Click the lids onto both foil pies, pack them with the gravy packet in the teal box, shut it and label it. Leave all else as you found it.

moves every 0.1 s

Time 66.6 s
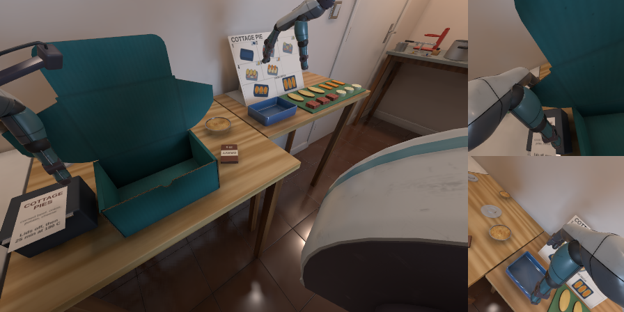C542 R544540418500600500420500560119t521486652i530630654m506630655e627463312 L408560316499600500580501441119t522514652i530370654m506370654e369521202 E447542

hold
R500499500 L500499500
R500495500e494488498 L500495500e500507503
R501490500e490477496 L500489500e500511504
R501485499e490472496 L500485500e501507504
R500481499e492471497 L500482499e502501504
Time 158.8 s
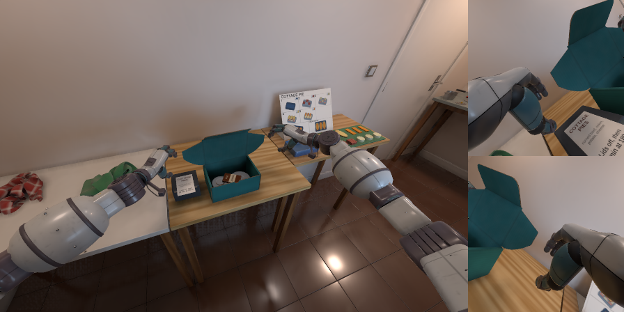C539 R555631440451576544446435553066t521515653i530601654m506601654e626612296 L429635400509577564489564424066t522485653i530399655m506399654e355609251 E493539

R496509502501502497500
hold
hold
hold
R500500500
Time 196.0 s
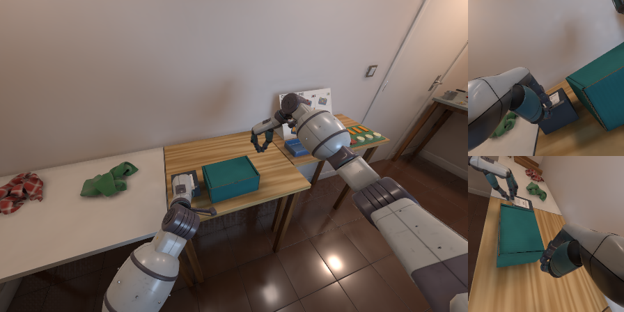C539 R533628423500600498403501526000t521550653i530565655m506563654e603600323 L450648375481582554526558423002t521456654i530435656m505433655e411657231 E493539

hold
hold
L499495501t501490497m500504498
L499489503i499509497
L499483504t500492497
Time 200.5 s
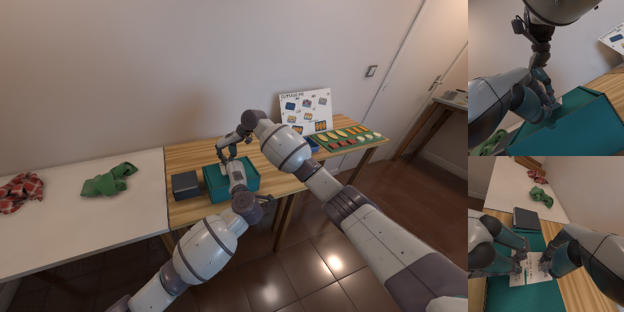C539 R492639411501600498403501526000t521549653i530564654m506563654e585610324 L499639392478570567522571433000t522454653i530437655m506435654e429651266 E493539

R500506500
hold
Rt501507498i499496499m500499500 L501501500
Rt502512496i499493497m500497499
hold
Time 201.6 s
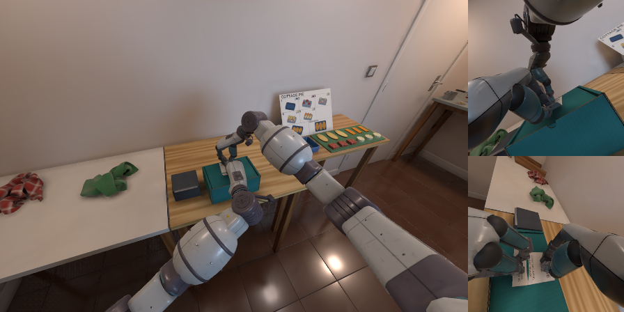C539 R493639410500600498403501526000t520551652i529563654m506562653e586611323 L499639392478570567522571433000t522454653i530437655m506435654e429651266 E493539

R504504492
R504504493
hold
hold
hold
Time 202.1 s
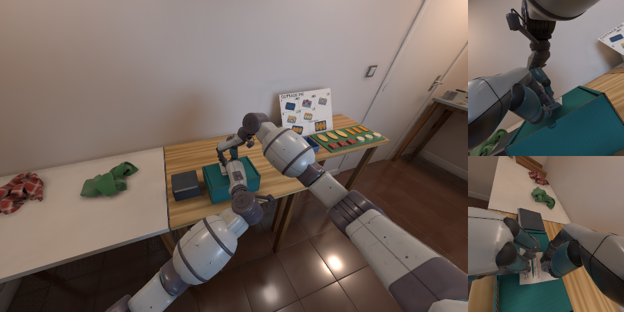C539 R494639407500600498403501526000t520551652i530563654m506562653e588612321 L499639392478570567522571433000t522454653i530437655m506435654e429651266 E493539

R502507500 Lt501496499i500503499m500501499
R502510500 Lt499500500i500500501m500501500
R502512500 L501499501t500501500m500499500
R502513500 L501498501i500499500
L500497501t500501500i500497500m500498500
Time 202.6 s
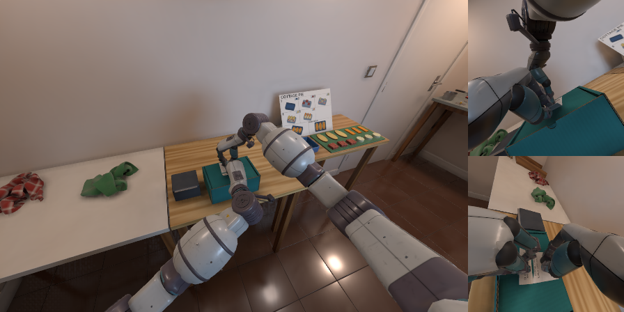C539 R493639408500600498403500526000t520551652i530563654m506562653e588613322 L499639392478570567522571433000t521456653i530438655m506435654e429651267 E493539

L500497501i500493502m500498500
L500496501t501504499i500491500m500494500
Lt500509499i500484499m500490500
L501496499t500510499i500493498
L502496496t500509500i500492500m500494501
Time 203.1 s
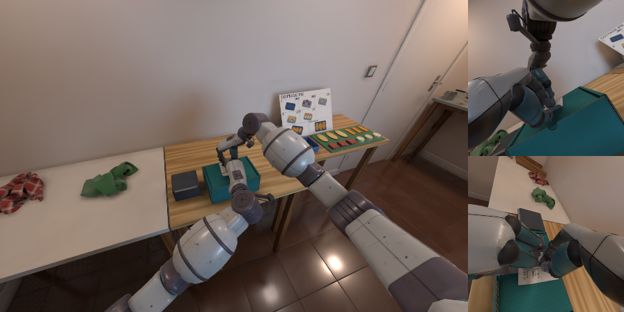C539 R493639407500600498403500526000t520551652i530563654m506562653e588612321 L499638392478570567522571433016t522462652i530426654m506425654e430651267 E493539

L504497494
L505497492t499507501
L505497492t499507501
L505497491
L505498491t498507501
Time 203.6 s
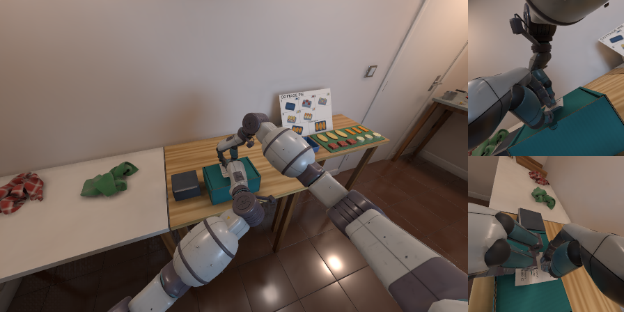C539 R494639407500600498403501525000t521551652i530563654m506562653e588612322 L499638390478570568522571433021t522464653i530423655m506423655e430652266 E493539

L505498491
L502499496
hold
Lt500502501
Lt500501501
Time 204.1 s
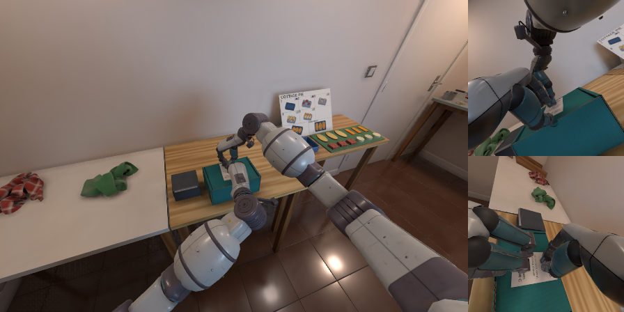C539 R493639407500600498403501526000t521551652i530563654m506562653e588613322 L501637387478570567522571433026t521469653i530423655m506423655e430653265 E493539

L500501502t500500501
L501499496t500499500e499500500
L502496488t500498500e498501496
L495492480t501497499e492503490
L486489475t501496500e485504485
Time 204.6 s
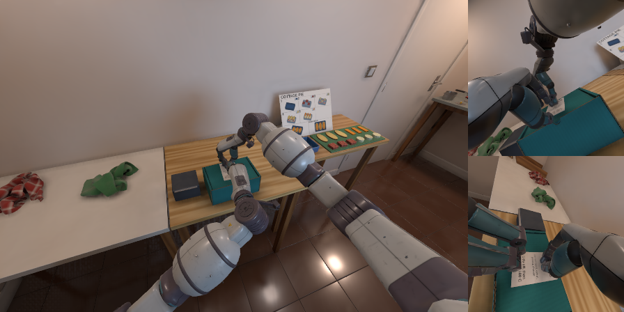C539 R493639407500600498403501525000t521551652i530563654m506562653e587612322 L500635382478570568522571433024t521467654i530423655m506423655e429653263 E493539

R501511501 L477490473t500496500e479503482
R501508501 L474489475t500496500e476501482
R501506501 L477491481t500496500
R501504501 L484494487
L493498493
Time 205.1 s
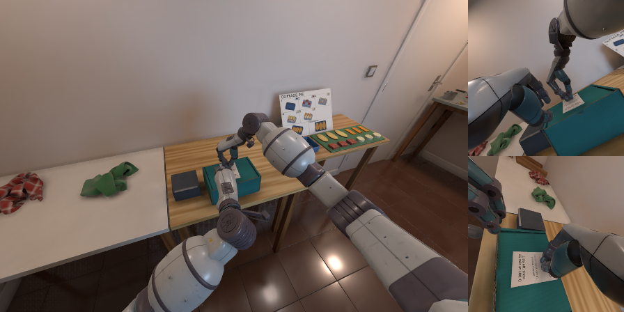C539 R494639407500600498403501526000t520551652i530563654m506562653e588612321 L490629369478570568522571433018t521462654i530423655m506423655e418654254 E493539

L498500498
hold
hold
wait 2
L500503500
L500504500
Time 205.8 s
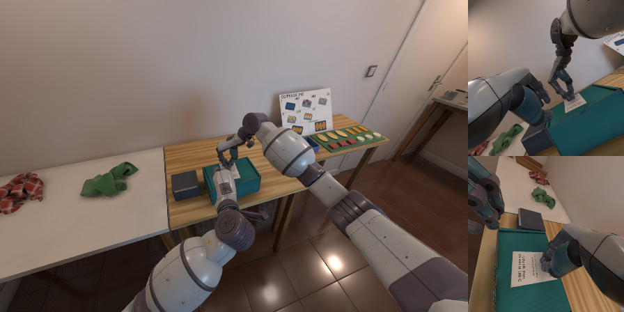C539 R494639407500600498403501525000t520551652i530563654m506562653e588612321 L489629368478570567522571433018t522461654i530423655m506423655e418654253 E493539

hold
hold
hold
R502504498
R503504493
R505504488
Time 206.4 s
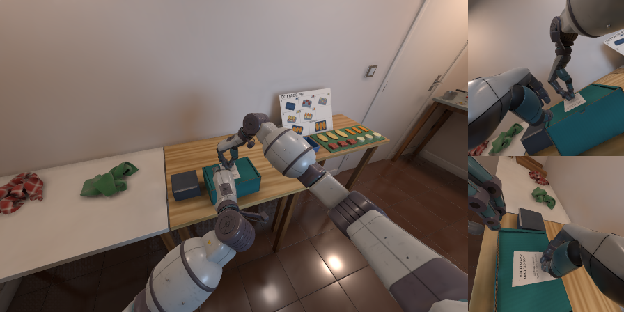C539 R494639405500600498403501526000t520551652i530563654m506562653e589613320 L489630368478570567522571433018t522461654i530423655m506423655e418654252 E493539

R506504486
R506504485
R506504485
R505504485
R505504485
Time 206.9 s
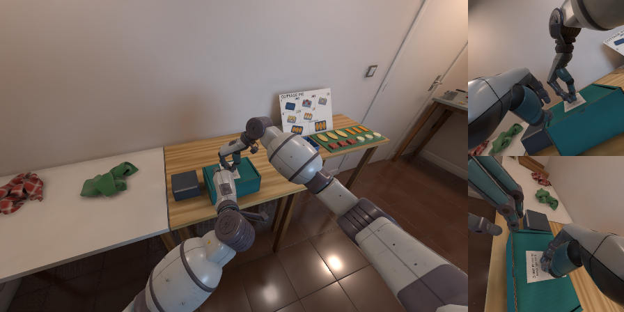C539 R497639398500600498403501526000t520551652i530563654m506562653e594616316 L489630368478570567522571433018t522461654i530423655m506423655e418654253 E493539

R506504485
R506504485
R505504485
R505504486
R504503490
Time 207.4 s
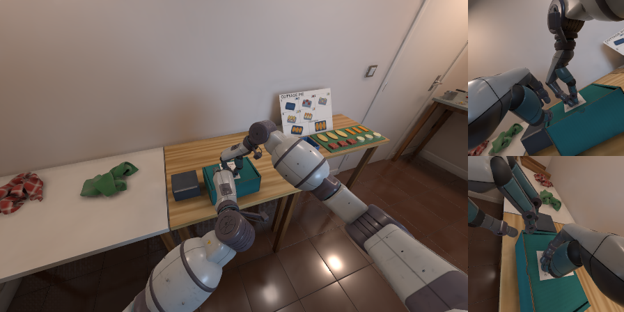C539 R499640390500600498403501526000t520551652i530563654m506562653e600618312 L489630368478571567522571433018t522461654i530423655m506423655e418654252 E493539

R503503495
R501503498
hold
hold
R501495500t502506498i500497499m500502500 L497500499t500503500i500497500m500497500
R504486501t501490501i500511502m500516503 L493498497t500506500i500494500m500494500
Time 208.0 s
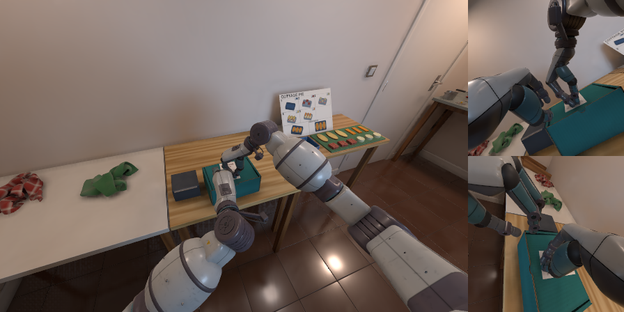C539 R500638389500600498403501525000t520551652i530564654m506563653e600618311 L488629368478571567522571433020t521462654i530422655m506422655e417654252 E493539

R516480506t501474501i500526501m499532504 L488496495t500509500i500491500m500491500
R528480511t502474502i500535501m500534501 L483495494t500511500i500489500m500489500e484496495
R540483515t500475500i500524499m500521498 L478494492t500512500i500489500m500489500e479495493
R546486517i500512499 L475492491t500512500i500489500m500489500e477494491
R548488518m500502499 L474493490t500509500i500492500m500491500e476494489
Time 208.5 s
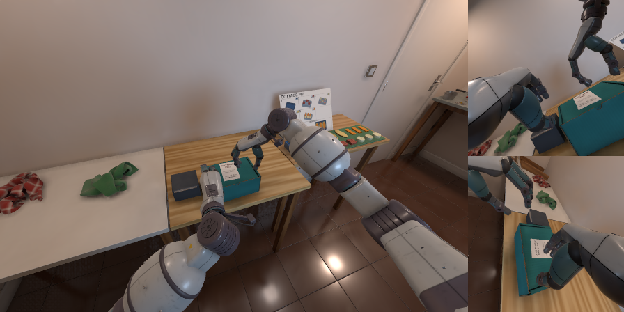C539 R518629396500600498403501525058t521519653i530598655m506598654e608611312 L477626364478571567522571433053t521478654i530405655m506405655e408652249 E493539

R547487518 L474492490i500495500e477494489
R546487517 L477493491e480494490
R542488516 L482495493e484495492
R532491512 L487496495e488496494
R521495508 L491498497
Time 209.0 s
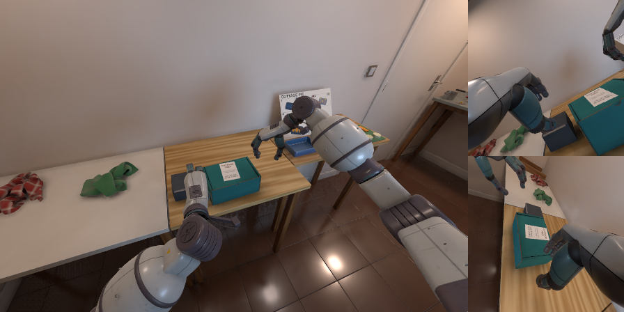C539 R539623404500600498403501525060t521518653i530598655m506598654e617604311 L467623360478571567522571433060t521482654i530402655m506401655e398649244 E493539

R510498504
L498500500
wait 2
R500500500
hold
L500499500
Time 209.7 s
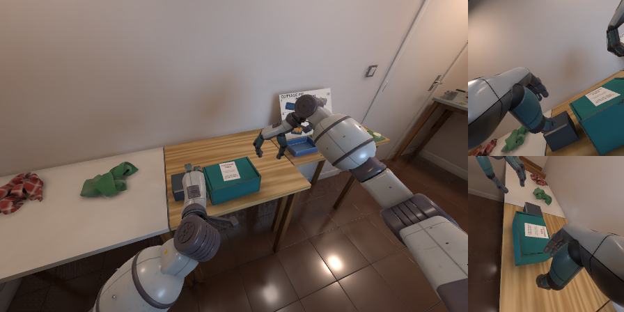C539 R540622404501600498403501525060t521518653i530598655m506598654e618603311 L466622360478571567522571433060t521482654i530402655m506401655e397649243 E493539

R500500501
L500499500
R500500500
hold
hold
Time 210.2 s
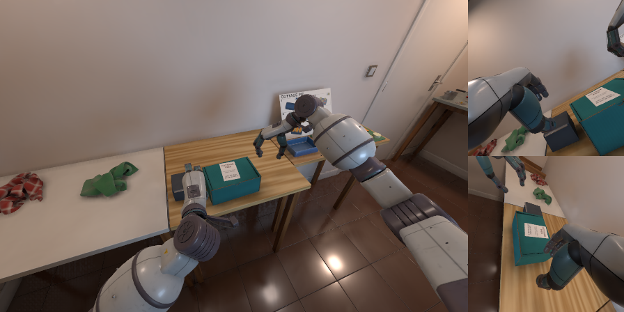C539 R540622405501600498403501525060t521518653i530598655m506598654e618603311 L466622360478571567522571433060t521482654i530402655m506401655e397649243 E493539

hold
hold
hold
hold
hold
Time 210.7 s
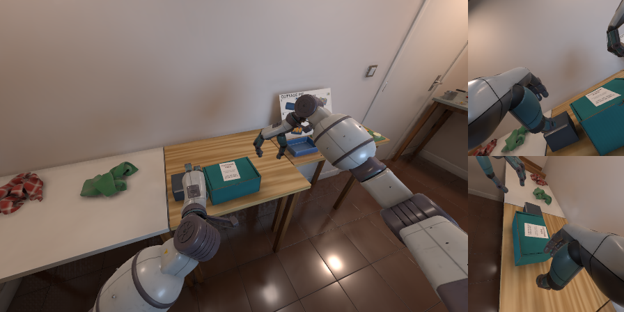C539 R540622405501600498403501525060t521518653i530598655m506598654e618603311 L466622360478571567522571433060t521482654i530402655m506401655e397649243 E493539

done
